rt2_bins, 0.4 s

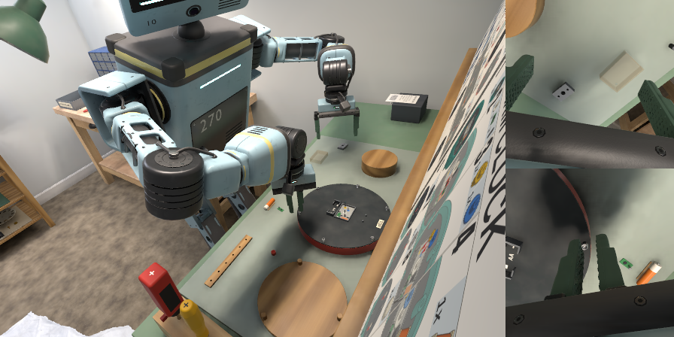R 380 -82 82, 0 -1 -100, -78 -63 1, 15. L 358 248 128, 1 -1 -100, -88 -47 0, 110. Base. Camera 722 -583 651, -56 60 -57, 80 58 -18

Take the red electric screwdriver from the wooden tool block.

0 119 75 175 128 129 101 128 128 128 128 128 128 128 1 128 128 128
